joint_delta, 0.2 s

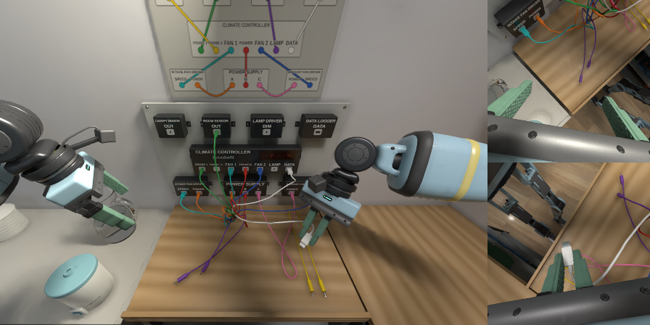R joints 123 48 -101 109 125 -77 -78, 402 -152 223, -33 36 -87, 73 69 1, 15. L joints 84 59 -34 123 94 -102 3, 429 269 301, 21 -30 -93, -81 -58 0, 110. Torso joints 446. Base. Head 0 34. Camera 180 0 579, 83 0 -55, 0 -100 0

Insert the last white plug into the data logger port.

R518546504518496548622485 L501499500500500499501500 B500500500 E500500
